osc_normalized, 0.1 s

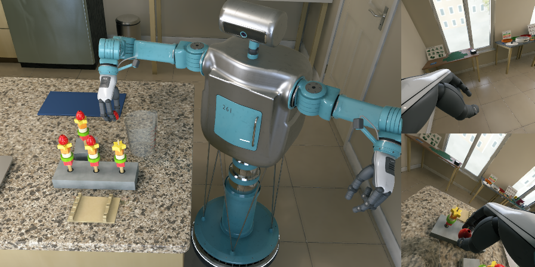R 484 -289 213, -5 14 -99, 94 35 0, 22, tips 15 26 125, 21 62 126, 4 63 125. L 456 509 291, 34 -37 -87, -73 -68 0, 14, tips 15 -27 124, 15 -67 125, 7 -44 74. Base. Camera 1206 553 991, -65 -44 -62, -58 81 4

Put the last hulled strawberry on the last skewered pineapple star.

[0.100, 0.101, 0.023, 0.000, 0.000, 0.000, 0.85, 0.000, 0.000, 0.000, 0.000, 0.000, 0.000, 0.000, 0.000, 0.000, 0.000, 0.000, 0.000, 0.000, 0.000, 0.000, 0.70, 0.000, 0.000, 0.000, 0.000, 0.000, 0.000, 0.000, 0.000, 0.000, 0.000, 0.000, 0.000]
